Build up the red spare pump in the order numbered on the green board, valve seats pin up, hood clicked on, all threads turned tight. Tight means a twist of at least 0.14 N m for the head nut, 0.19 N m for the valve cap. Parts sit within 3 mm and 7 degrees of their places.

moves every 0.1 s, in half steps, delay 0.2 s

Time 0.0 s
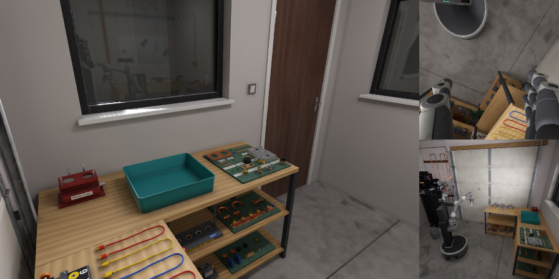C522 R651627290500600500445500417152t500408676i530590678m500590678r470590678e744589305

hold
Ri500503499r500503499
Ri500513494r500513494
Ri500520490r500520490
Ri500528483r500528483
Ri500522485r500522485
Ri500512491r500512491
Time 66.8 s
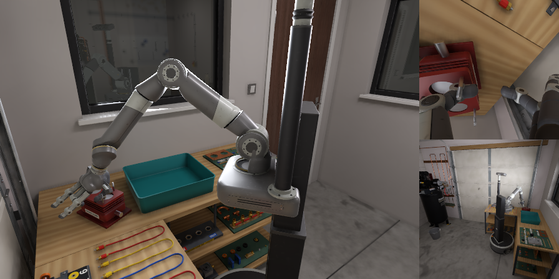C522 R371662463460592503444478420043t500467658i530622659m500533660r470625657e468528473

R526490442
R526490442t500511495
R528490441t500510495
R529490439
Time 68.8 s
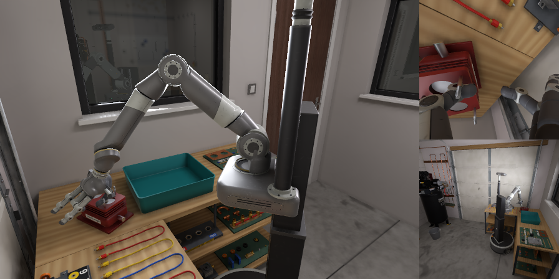C522 R377661453460591503446478419046t500464659i530622659m500533660r470625657e471524465

R532490437
R532488437
R533490438t500514494
R530490441
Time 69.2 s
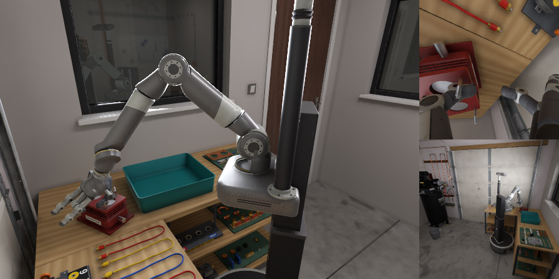C522 R378661452460591503446478419046t500464659i530622659m500533660r470625657e471524464

hold
R526490448t500514493
hold
hold
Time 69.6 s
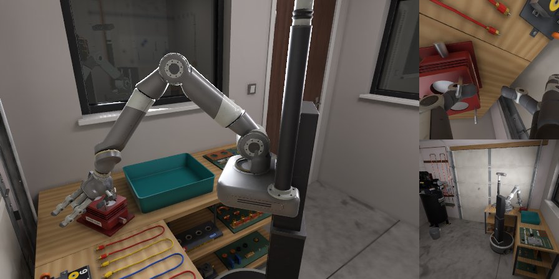C522 R379660450460592503445479419046t500464659i530622659m500533660r470625657e471523463

hold
R513492467t500513494e500498470
R505494482e497502481
R499496493t500512495e497504484
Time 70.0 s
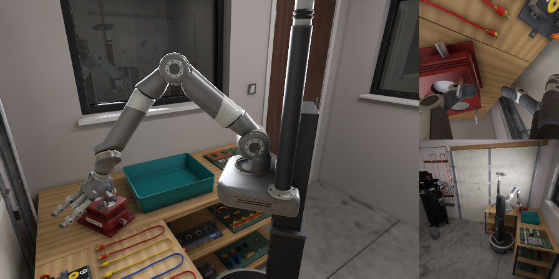C522 R380661449460592503444479420044t500465657i530622659m500533660r470625657e472523462

R494492502t500509496m500501500
R494472502t500506498
R496450504t500502501m500502502
R499442501t500498503
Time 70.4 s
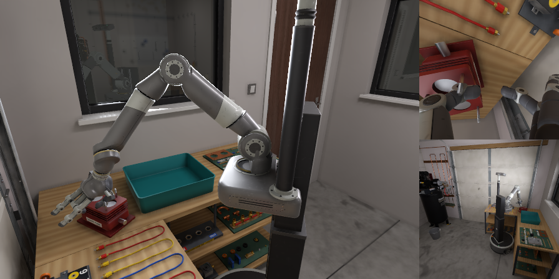C522 R379660450461592505441479422037t500473654i530622659m500533660r470625657e471524464

R500450503t500493504
R497472503t500490504
Rt500491503
R500500500
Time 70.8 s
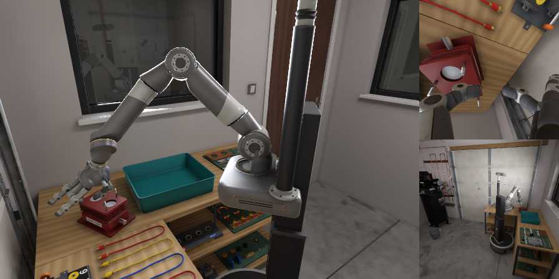C522 R378649451462592506439480423041t500471657i530622659m500535662r470625657e475519465

R501500499t500496501
R500498497
R500500497
R500490497
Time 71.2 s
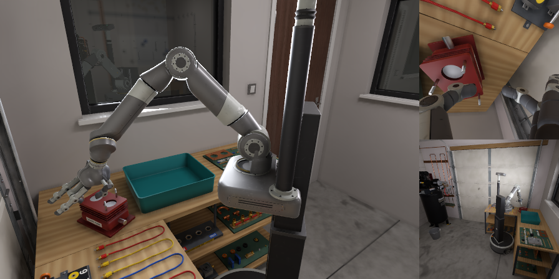C522 R378649451462592507438480424049t500463659i530622659m500535662r470625657e476519466

R501474499
R501472501
R501486501
R499498501
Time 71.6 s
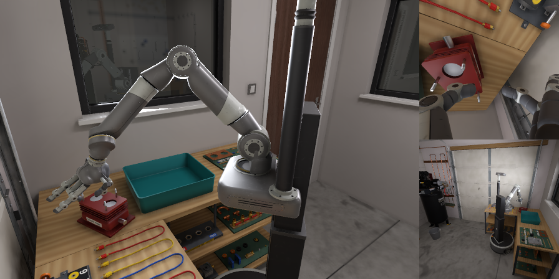C522 R378645451462592507438480424049t500462659i530622659m500535662r470625657e477518466

hold
hold
B498500496
B492500483
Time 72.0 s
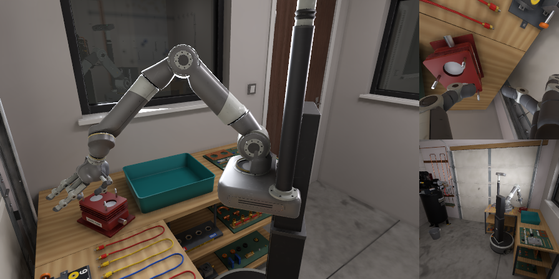C522 R378644451462592507438480424049t500462659i530622659m500535662r470625657e478517466

B485501465
R504498504 B479501449
R502498506 B474501441
B473501439
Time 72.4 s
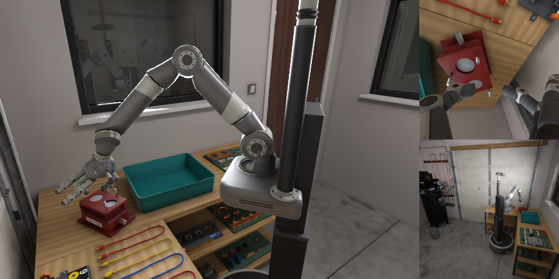C522 R383644463463592510433481429049t500462659i530622659m500535662r470625657e482517469

B475501442
B479501452
B485501466
B494500484
